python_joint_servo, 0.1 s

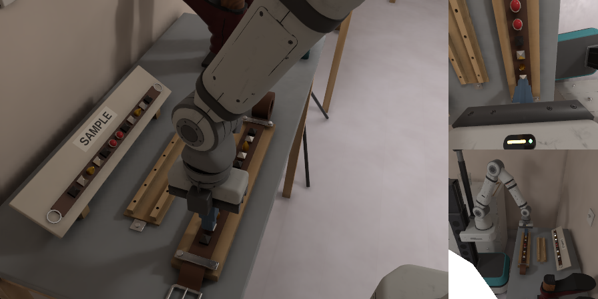R joints 18 21 129 0 30 77, 441 -125 51, 1 0 -100, -100 10 -1, 0. Torso joints 403. Camera 329 241 586, 17 -70 -70, -97 -24 1
arm.servo_j([0.319, 0.362, 2.243, 0.006, 0.527, 1.342])
arm.gripper.move(0.000)
torso.move(0.403)

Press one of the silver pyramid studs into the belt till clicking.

arm.servo_j([0.335, 0.385, 2.241, 0.004, 0.507, 1.328])
